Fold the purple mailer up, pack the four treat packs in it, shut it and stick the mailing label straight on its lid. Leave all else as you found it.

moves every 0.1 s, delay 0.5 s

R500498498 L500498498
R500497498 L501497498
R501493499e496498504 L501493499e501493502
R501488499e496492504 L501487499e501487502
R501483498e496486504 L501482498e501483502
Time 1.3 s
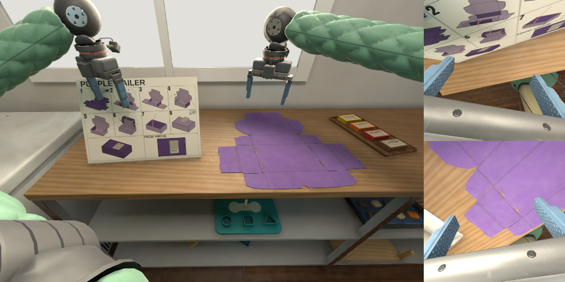C537 R548562392500600500589500455110e639524306 L422556375500600500589500455110e326557317 E527537

R500479498e496484504 L500479498e501481502
R500474499e495482504 L500474499e502478503
R500476499e495483504 L500476499e502479504
R501479499e496485504 L501479498e502482503
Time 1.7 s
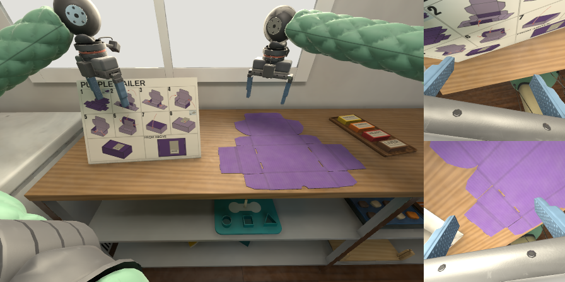C537 R548562392500600500589500455110e639525306 L422556375500600500589500455110e326557317 E527537

R501480499e496484504 L501479498e501481502
R501480498e496484504 L501480499e501480502
R500481498e496485504 L500481498e501481502
R500481498e496486504 L500481498e501482501
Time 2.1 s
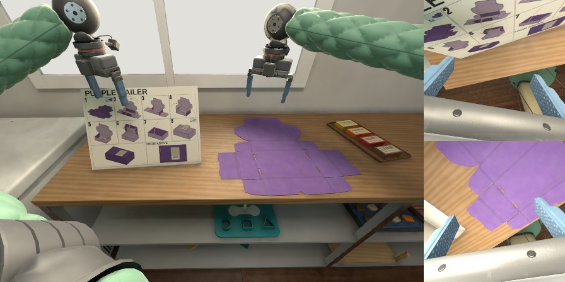C537 R548560392500600500589500455110e639523306 L422554375500600500589500455110e326556317 E527537

R500481498e496485504 L500480498e501481502
R501481498e496485504 L501481499e501481502
R501481499e496485504 L501481499e501481502
R501480499e496485505 L501480498e501481502
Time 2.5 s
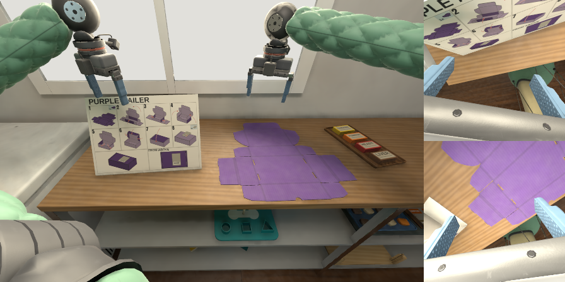C537 R548560392500600500589500455110e639524306 L422554375500600500589500455110e326557317 E527537

R500479498e496483505 L500478498e501479502
R500476498e496481504 L500476498e501476502
R500477498e495481504 L501477498e501477502
R501481498e495485504 L501480498e502481502
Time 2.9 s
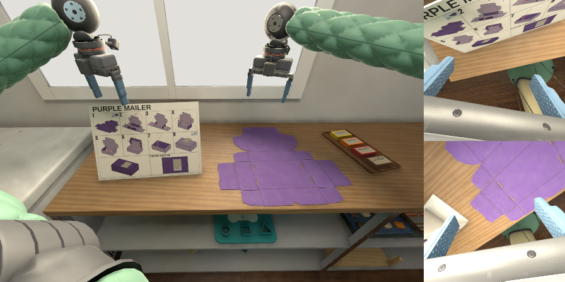C537 R548560392500600500589500455110e639524306 L422554375500600500589500455110e326557317 E527537

R501483499e495487505 L501482499e501483503
R501481499e496486505 L501481499e501482502
R500479498e496483505 L500479498e501479501
R500477498e496481504 L500477498e501477501
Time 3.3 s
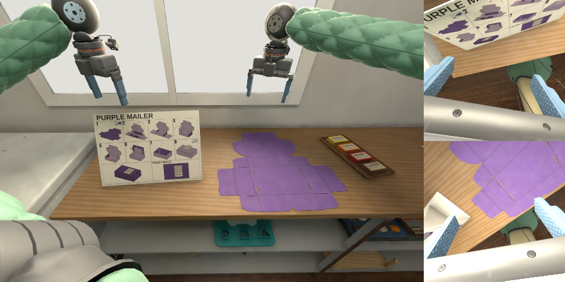C537 R548560392500600500589500454110e639523306 L422554375500600500589500455110e326556317 E527537

R500479498e495482505 L501478498e501477501
R501483498e496484505 L501483498e500479500
R501489498e496491505 L501488498e500485500
R500494498e495498505
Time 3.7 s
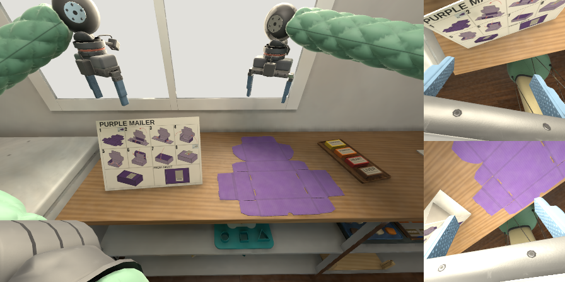C537 R548561392500600500589500454110e639524306 L422555375500600500589500455110e326557317 E527537

R500498499
hold
hold
hold
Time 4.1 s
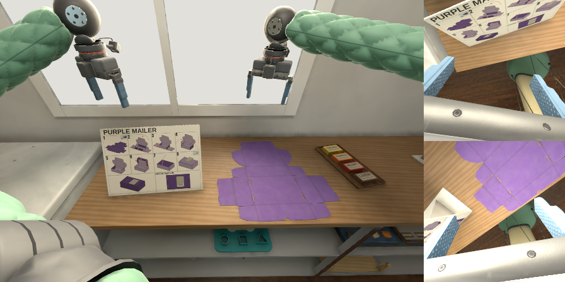C537 R548562392500600500589500454110e640525306 L422557375500600500589500455110e326558316 E527537

hold
B499496504
B497486513
L501497497 B495475524
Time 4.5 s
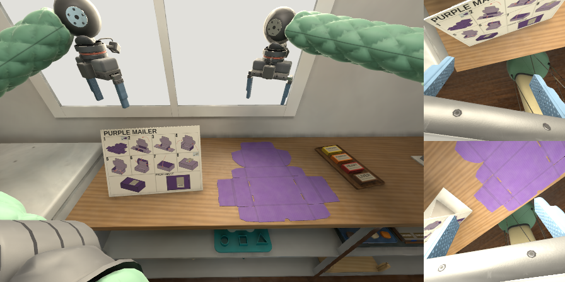C537 R548562392500600500589500455110e640524306 L422556375500600500589500455110e326557316 E527537

B493464533
B492454542
B491446550
B490440555
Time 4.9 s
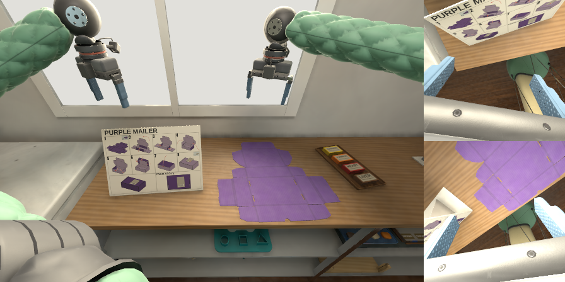C537 R548563391501600500589499454110e641524304 L423557374500600500589499455110e327557315 E527537

B490438557
B490436560
B489437559
B489441555
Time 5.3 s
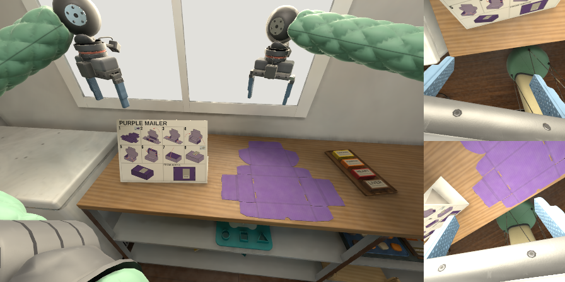C537 R549562391500600500589500454110e641524303 L423556373500600500589500455110e327557321 E527537

B491446551
B492452545
B493462535
B494471526
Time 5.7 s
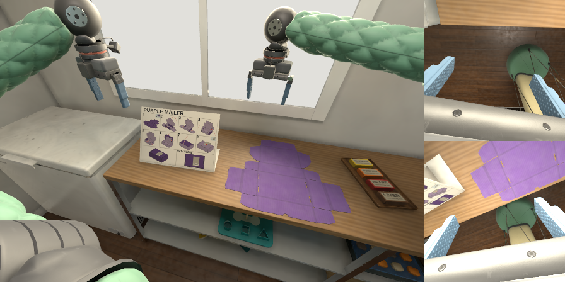C537 R548562392500600500589500455110e639524305 L422556375500600500589500455110e326557323 E527537

B496483516
hold
hold
hold
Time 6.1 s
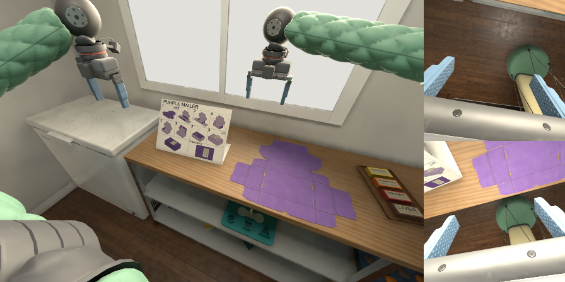C537 R548562393500600500589500455110e638524307 L422556375500600500589500455110e325557321 E527537

hold
hold
hold
hold
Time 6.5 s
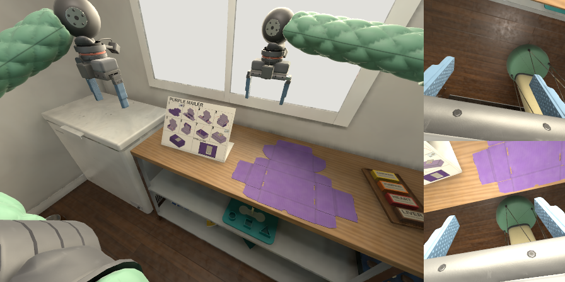C537 R547562393501600500589499455110e638524307 L421557375500600500589500455110e325557316 E527537

hold
hold
hold
E496500
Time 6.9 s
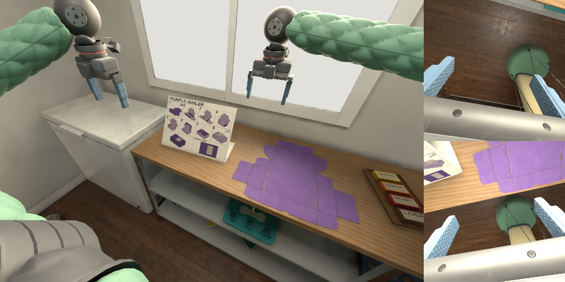C537 R548562392500600500589500454110e640524305 L422556374500600500589500455110e326557316 E527537

E476503
E446506
E418509
E407509
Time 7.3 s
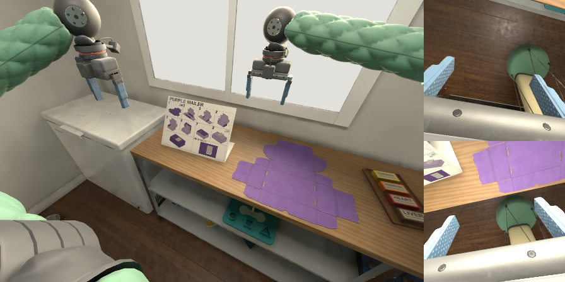C537 R548562392500600500589499455110e640524306 L422556375500600500589500455110e326557316 E527537

E420508
E449505
hold
hold
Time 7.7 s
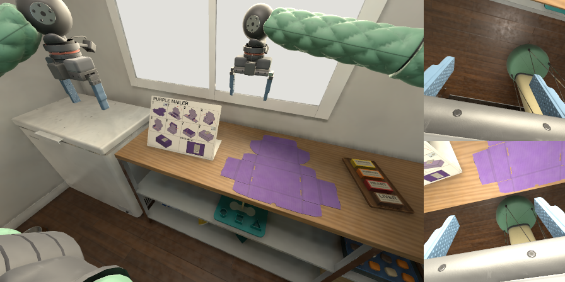C538 R517562398500600500596500472110e623524330 L397556358500600500596500472110e313556283 E516538

hold
hold
hold
hold
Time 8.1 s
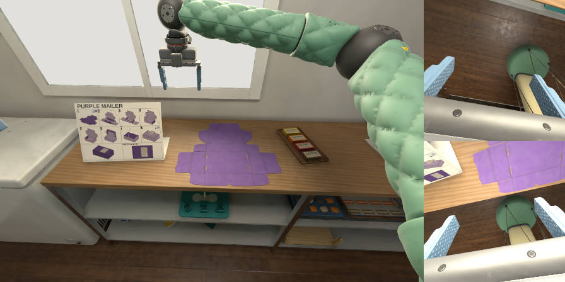C540 R471561397500600500600500499110e591523361 L366555325500600500600500499110e306556230 E501540

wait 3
L501499499
L500500499500499500500
L500500499
L500501500500499499500
L499501500
L499501500501499499500
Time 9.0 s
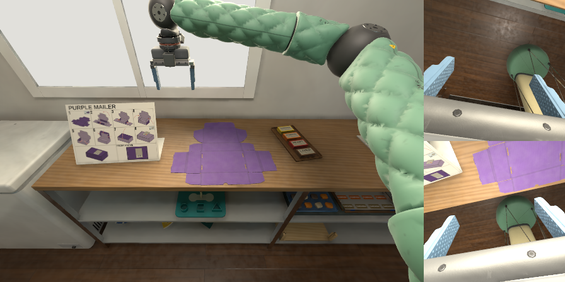C540 R469561396500600500600500500110e590523362 L365555324500600500600500500110e306556228 E500540

L499502500501498499500
L499503500500498499500e501504502
L498503500500498499500e500505502
L498503501501498499500e500504500
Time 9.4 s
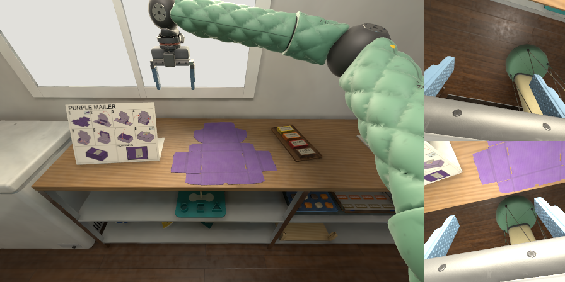C540 R469561396500600500600500500110e590523362 L364556324501600500600499502110e306556227 E500540

L497505501501497499500e500504498
L497505501500497498500e500504499
L498505501500498498500e500504500
L498506502501497498500e501506502
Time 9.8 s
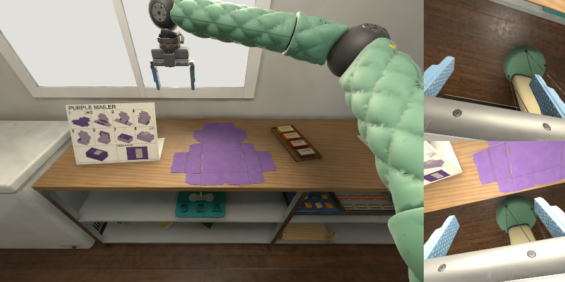C540 R469561396500600500600500500110e590523362 L363559325503600501600497504110e306559226 E500540

L498507502501497498500
L497508502500497498500
L497508502500497498500e500505499
L497509503501497498500e501509502
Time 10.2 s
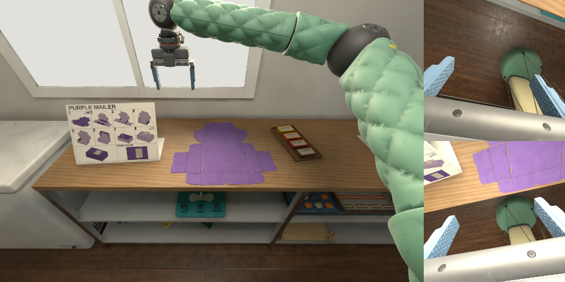C540 R469561396500600500600500500110e590523362 L361561326505600501600494508110e306560225 E500540

L498510503501496497500e501508500
L498510503500496497500e500508499
L498511504500497497500e500509500
L498511505501497497500e501510502
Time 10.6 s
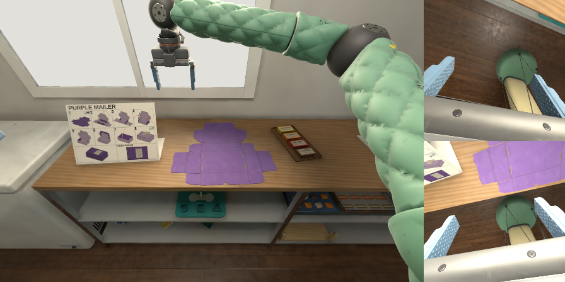C540 R469561396500600500600500500110e590523362 L360565327508600502599491512110e306564224 E500540

L499512505501496497500e501510501
L499513505501496497500e502510503
L499514505500497497500e501511502
L500515506500497496500e502511505
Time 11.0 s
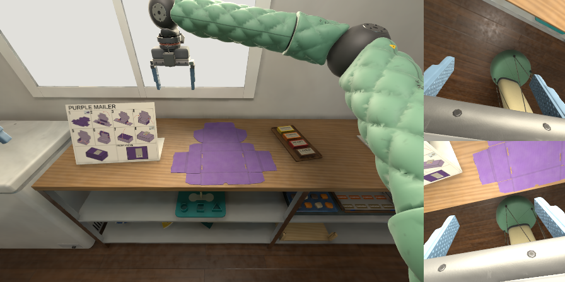C540 R469561396500600500600500500110e590523362 L358570329513599503598487518110e307568223 E500540

L502516507501496496500e502512504
L502515508501496496500e502511505
L503516508500497496500e502512506
L504516509500497496500e502511507
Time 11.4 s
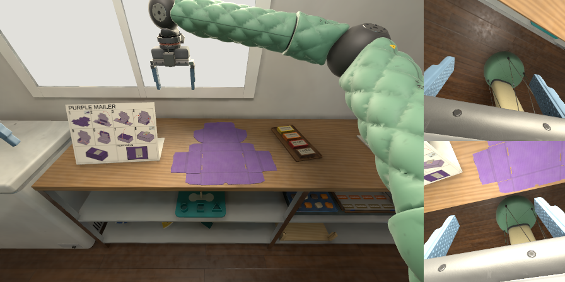C540 R469561396500600500600500500110e590523362 L357577332517598504596482523110e307574222 E500540

L505517510501497496500e502511506
L506519510501497496500e503513508
L508518511500497496500e503513511
L509518512500498496500e503513512
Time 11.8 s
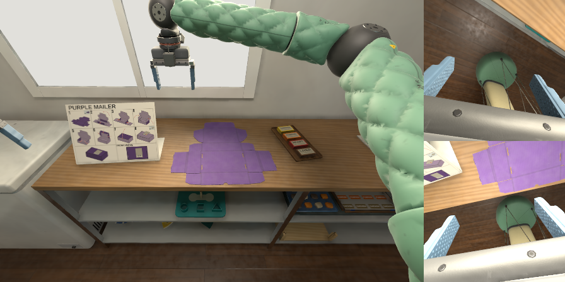C540 R469561396500600500600500500110e590523362 L357586337524597506593475528110e309583224 E500540

L511519513501498496500e503512511
L512518513501498496500e504514513
L513518514500498496500e504514515
L515519515500498496500e504513516
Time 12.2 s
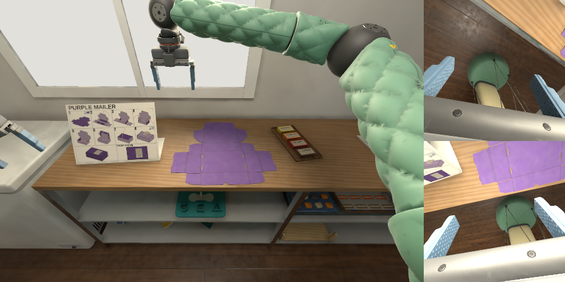C540 R469561396500600500600500500110e590523361 L359593341529595507590470532110e310588225 E500540

L517518515500499497500e504512517
L518518516500499497500e505513519
L520518517500499496500e506514520
L521517516500499496500e506513520
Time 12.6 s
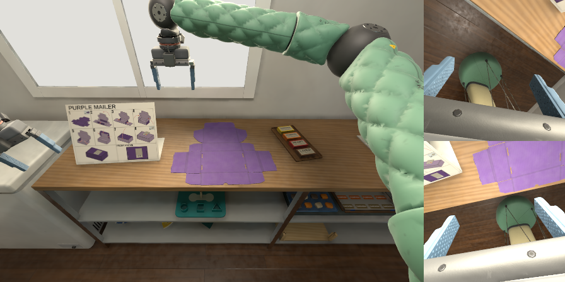C540 R469561396500600500600500500110e590523361 L364602347535593508587465535110e312596229 E500540

L523516517501499497500e507514522
L525516518501500497500
L527515519500500497500
L528514519500501497500e509513527
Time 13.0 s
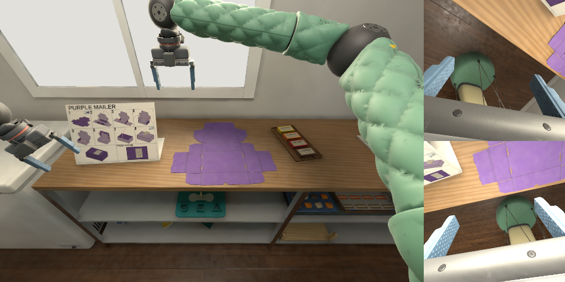C540 R469561396500600500600500500110e590523361 L372612356540591508584460537110e315604237 E500540

L529513518501501497500e510513527
L531513518501501498500e511513528
L531512518501501498500e512512530
L532511518e512511530
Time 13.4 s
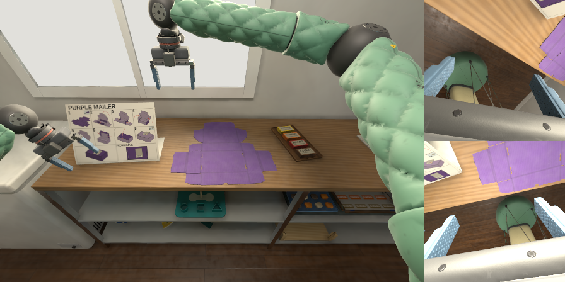C540 R469561396500600500600500500110e590523361 L382620364545589508582456537110e318609246 E500540

L533510518500501499500e512510531
L533508517500502499500e513508532
L535508517501502499500e513506532
L535508516501502500500e513505532
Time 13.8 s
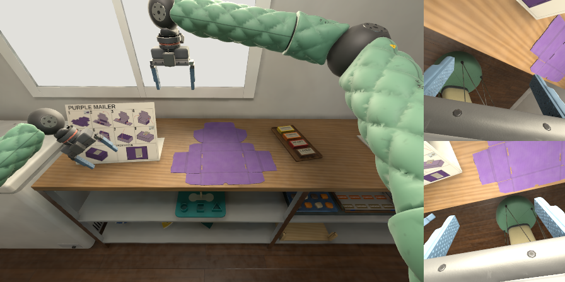C540 R469561396501600500600499500110e590523361 L394626372547588507581453536110e321612254 E500540

L535507515501502500500e513504532
L534506515501503500500e513502532
L534505514501503501500e514500532
L533504513501502501500e514498531
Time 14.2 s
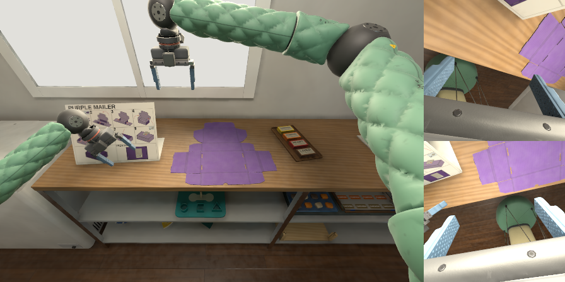C540 R469561396500600500600500500110e590523361 L408631380549587506581452534110e325615266 E500540

L533504512502502502500e513496531
L532504511502503502500e513496531
L531503511501503502500e514494531
L530503511501502502500e514492530
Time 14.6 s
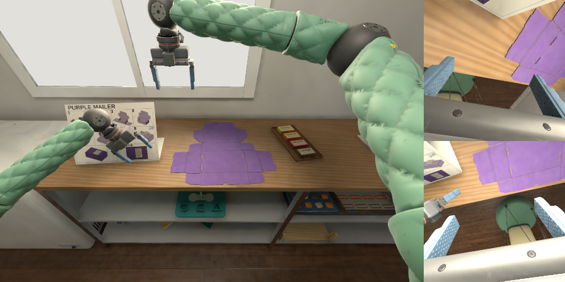C540 R469561396500600500600500500110e589523361 L424635388549587505583452529110e330615282 E500540

L529503510502502503500e514491529
L527503509502503503500e513491528
L526502508502503503500e513489528
L524502508502502504500e513488526
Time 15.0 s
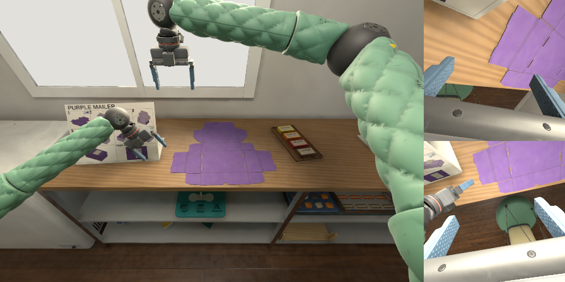C540 R469561396500600500600500500110e589523361 L437637393547588505585454526110e334612291 E500540

L523502508503502504500e514487526
L522503508503503504500e513484526
L520503507502503504500e513485525
L517501507502502504500e513485523
